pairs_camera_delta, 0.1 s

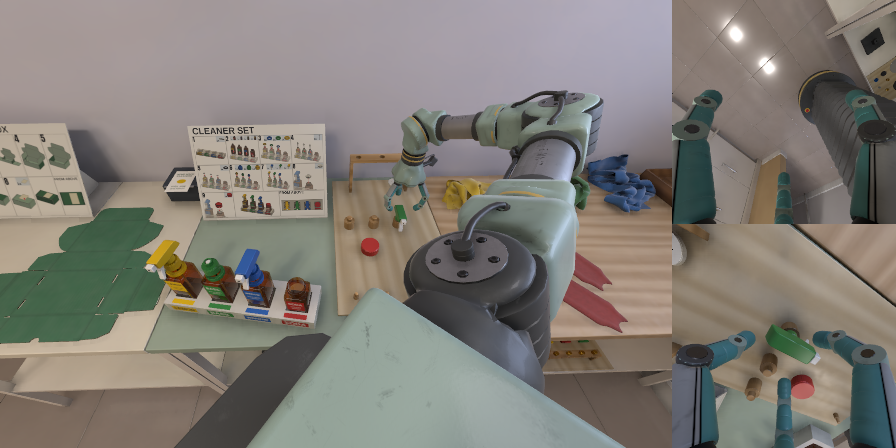R 202 -69 813, 0 68 74, 4 74 -67, 73, tips 0 -45 146, 38 23 146, -38 22 146. L -486 389 61, 0 68 74, 14 -73 67, 142, tips 0 82 147, 71 -41 147, -71 -41 147. Base. Head -52 47. Camera 657, 0 -68 -74

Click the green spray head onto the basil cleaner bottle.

R: position x=+2 y=+0 z=+1 rotation rx=-0.1 ry=+0.0 rz=+0.1 grip=+1 thumb thumb_x=+0 thumb_y=+0 thumb_z=+0 index index_x=+0 index_y=+0 index_z=+0 middle middle_x=+0 middle_y=+0 middle_z=+0 | L: position x=+0 y=+0 z=+0 | base forward=+0 left=+0 turn_left=+0.0 | head pan=+0.1 tilt=+0.0
